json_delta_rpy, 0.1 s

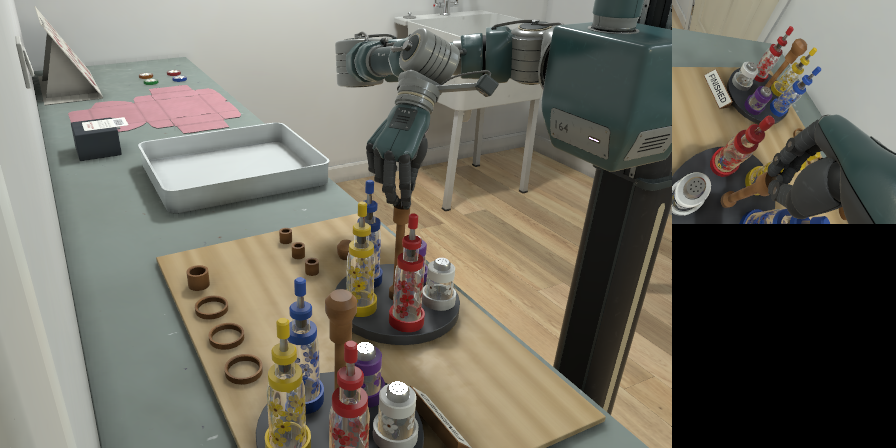R 462 24 216, 2 2 -100, 83 56 3, 1, tips 15 35 124, 24 51 125, 6 52 124, -10 40 59, -21 40 53. Base. Camera 930 747 621, -39 -79 -47, -90 44 0

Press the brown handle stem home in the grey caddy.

{"arm": {"position": {"x": 0.2, "y": 0.1, "z": 0.5}, "grip": 0.00}}
